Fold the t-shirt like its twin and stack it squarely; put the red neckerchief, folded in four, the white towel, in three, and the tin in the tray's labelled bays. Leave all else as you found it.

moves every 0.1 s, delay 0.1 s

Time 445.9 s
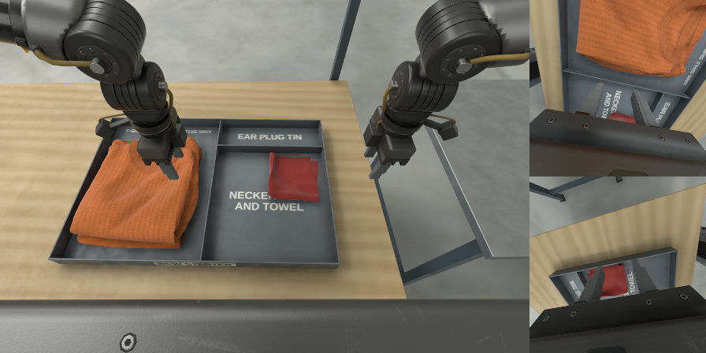C558 R562623331500600500499500400048e615531315 L452623330500600500501500600049e397530319 E500558

R500500500
hold
hold
hold
B500500502
B500500506
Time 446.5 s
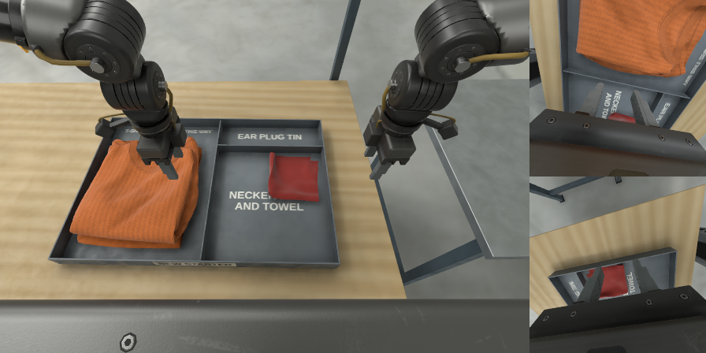C558 R562623331500600500499500400051e615531315 L452623331500600500501500600049e397530320 E500558

B500500513
B500500520
B500500526
B500500533
R499500500 L499500499 B500500539
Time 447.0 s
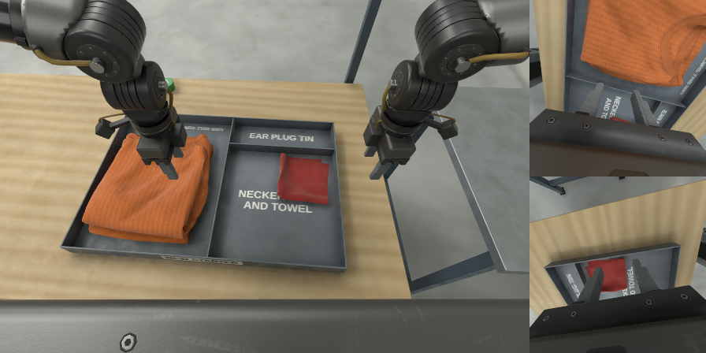C558 R562623331500600500499500400051e615531315 L452623331500600500501500600049e397530319 E500558

R499500500 B500500545
B500500550
L499500500 B500500554
L499500500 B500500560
L499500500500499500500 B500500565
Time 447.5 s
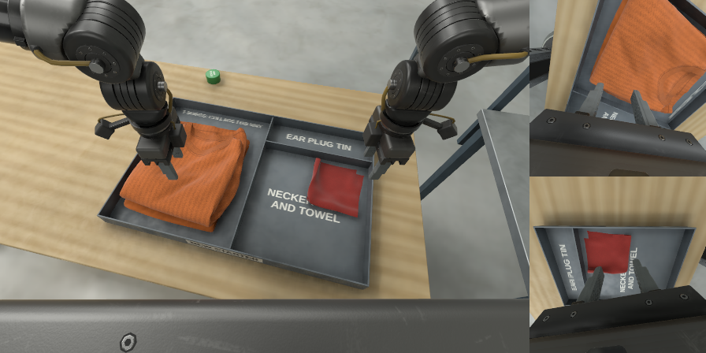C558 R561623331500600500499500400051e615531316 L451623330500600500501500600049e397530319 E500558

R499499500500499500500 B500500569
B500500573
B500500575
B500500578
B500500580
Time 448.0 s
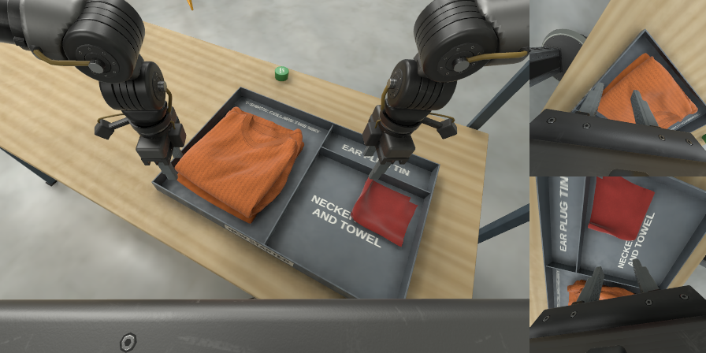C558 R561623331500600500500500400051e615531316 L451623330500600500500500600049e397530319 E500558

B500500581
B500500583
L500499499 B500500585
R499500500 B500500582
B500500583
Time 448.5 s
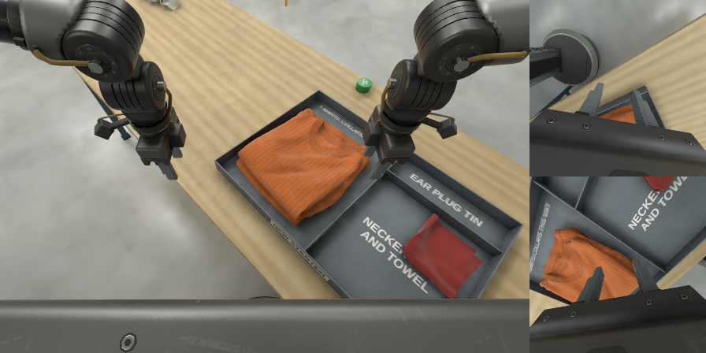C558 R561623331500600500500500400051e615531316 L451623330500600500500500600049e397530319 E500558

L500500499 B500500581
B500500580
B500500578
B500500576
B500500573
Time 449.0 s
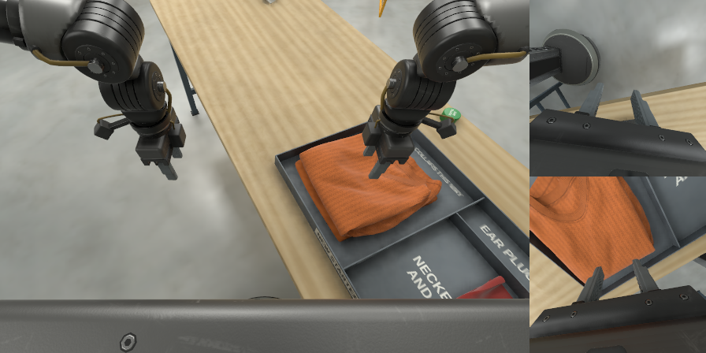C558 R561623332500600500500500400051e617531313 L451623330500600500500500600049e400530322 E500558

B500500569
R501500499 B500500566
B500500560
B500500555
L501500500 B500500549
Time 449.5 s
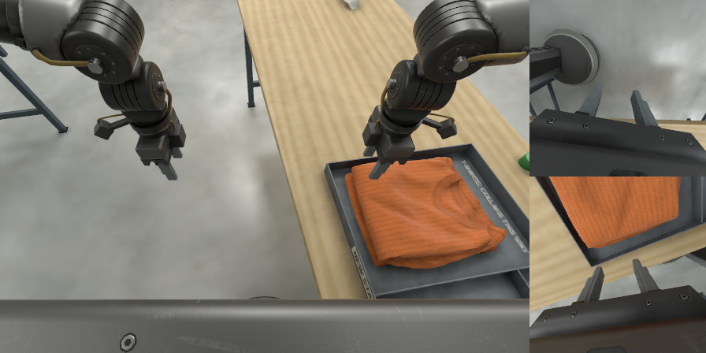C558 R561623331500600500500500400051e617531313 L451623330500600500500500600049e399530321 E500558

B500500544
R501500499 B500500539
L501499500 B500500533
B500500526
B500500520
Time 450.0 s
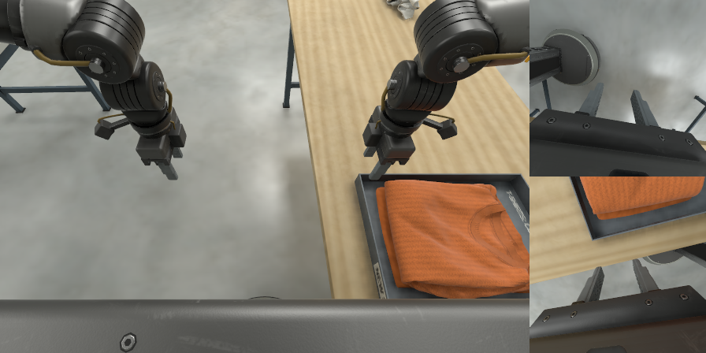C558 R562623331500600500500500400051e615531316 L452623330500600500500500600049e397530319 E500558

L501500500 B500500514
R502500500 B500500507
L501500500
hold
hold
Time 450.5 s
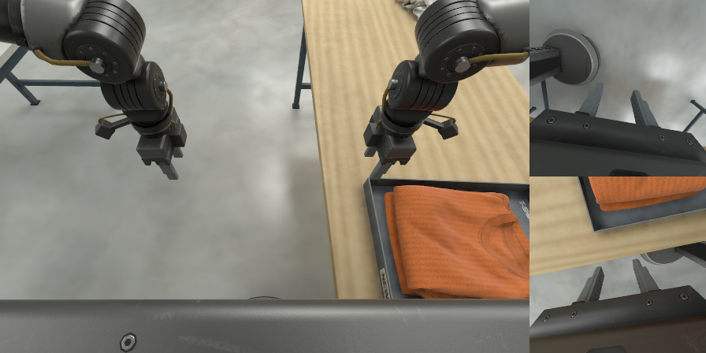C558 R562623331500600500500500400051e615531315 L452623331500600500500500600049e397530320 E500558

R499499500500501500500
hold
hold
hold
hold
B501500500
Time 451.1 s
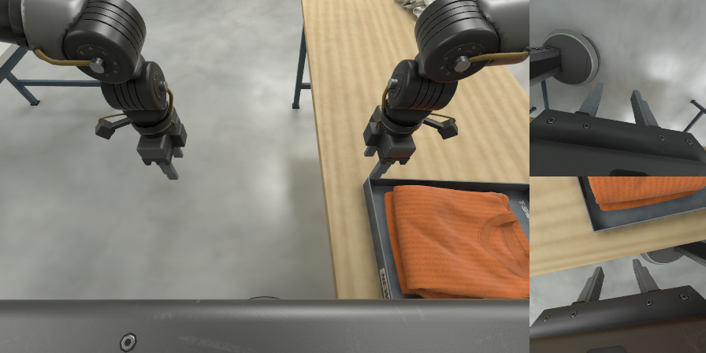C558 R562623331500600500499500400051e615531316 L452623331500600500500500600049e397530320 E500558

B504500500
B508500500
B512500500
B516500500
B521500500
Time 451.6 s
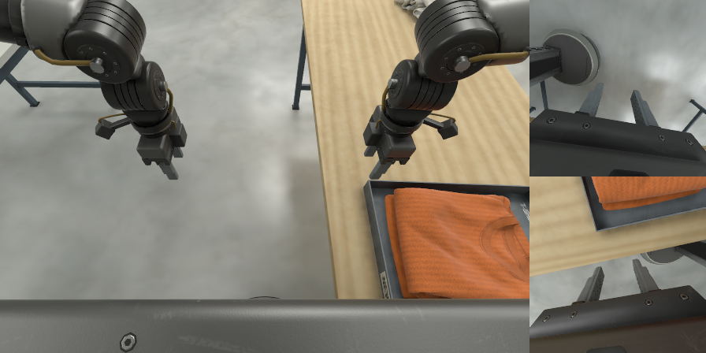C558 R562623331500600500499500400051e615531316 L452623331500600500500500600049e397530320 E500558

B524500500
B528500500
B532500500
B535500500
B539500500
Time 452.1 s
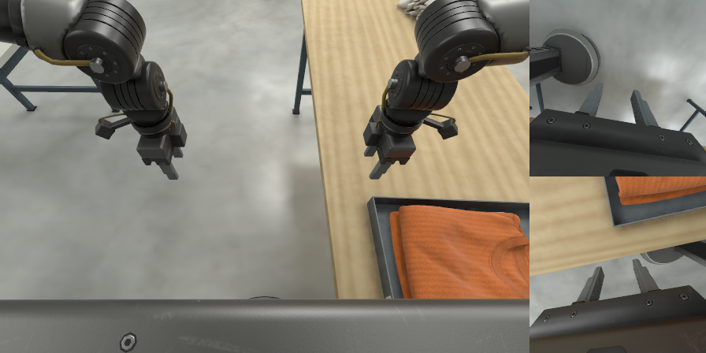C558 R562623331500600500499500400051e615531316 L452623331500600500500500600049e397530320 E500558

B543500499
B546500499
B548500500
B552500500
B555500500
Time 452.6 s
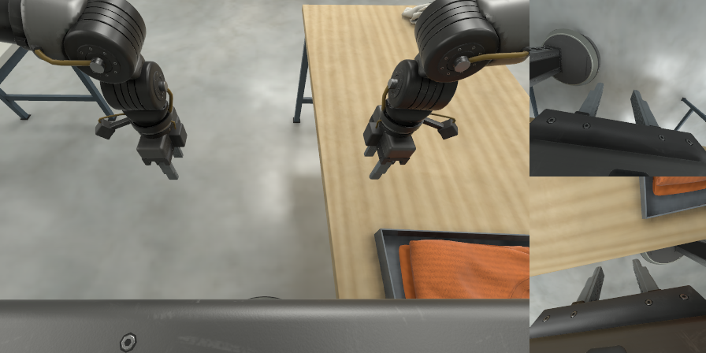C558 R562623331500600500499500400051e615531319 L452623331500600500500500600049e397530323 E500558

B557500500
B560500500
B562500499
B564500499
B566500499
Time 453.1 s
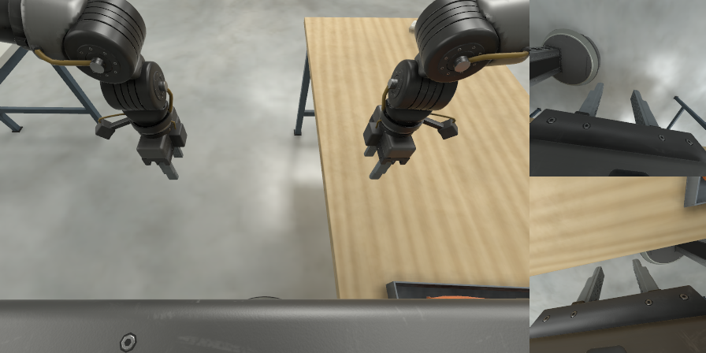C558 R562623331500600500499500400051e615531316 L452623331500600500500500600049e397530320 E500558

B568500500
B570500500
B570500500
B572500499
B572500499
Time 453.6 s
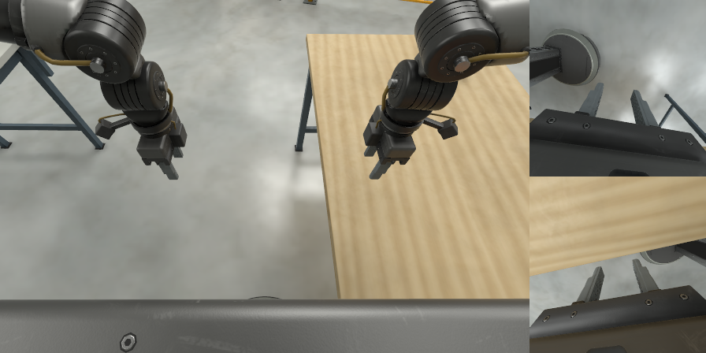C558 R562623331500600500499500400051e615531320 L452623331500600500500500600049e397530324 E500558

B573500500
B575500500
B574500499
B573500499
B574500500
